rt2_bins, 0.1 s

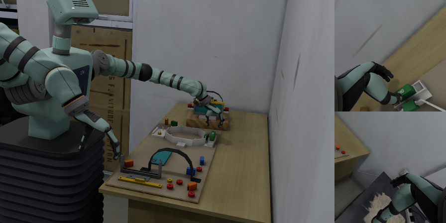R 391 -400 306, 0 0 -100, 100 0 0, 81, tips 13 -10 103, 18 89 104, 3 90 105. L 590 490 113, 1 -1 -100, -99 -15 -1, 42, tips 12 -12 104, 18 -66 106, 3 -66 105. Base. Camera 752 -1147 685, -23 92 -30, 96 26 6

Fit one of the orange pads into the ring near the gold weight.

0 128 128 128 128 128 128 0 128 128 128 128 128 128 128 128 128 128 110 128 128 128 121 123 128 128 128 128 128 128 128 128 128 128 128 128
